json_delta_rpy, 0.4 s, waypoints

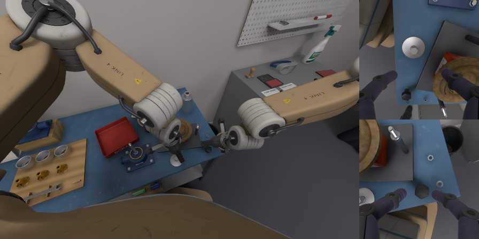R 354 -104 91, 34 19 -92, 20 -97 -12, 39, tips 0 -28 146, 0 28 146. L 296 49 121, 16 -8 -98, 81 58 8, 69, tips 0 43 146, 0 -42 147. Base. Head 7 53. Camera 95 8 603, 59 7 -80, 12 -99 0

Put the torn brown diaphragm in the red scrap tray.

{"right": {"position": {"x": 0.0, "y": -0.2, "z": 0.0}, "thumb": {"thumb_x": 0.0, "thumb_y": 0.7, "thumb_z": -0.2}, "index": {"index_x": 0.0, "index_y": 0.1, "index_z": -0.1}}, "left": {"position": {"x": 12.2, "y": 2.2, "z": 13.4}, "rotation": {"roll": 6.0, "pitch": -4.1, "yaw": -30.0}, "grip": 0.67, "thumb": {"thumb_x": 0.0, "thumb_y": 7.7, "thumb_z": 0.0}, "index": {"index_x": 0.0, "index_y": -8.1, "index_z": 0.0}}, "base": {"forward": 0.5, "left": -0.4, "turn_left": 0.0}}
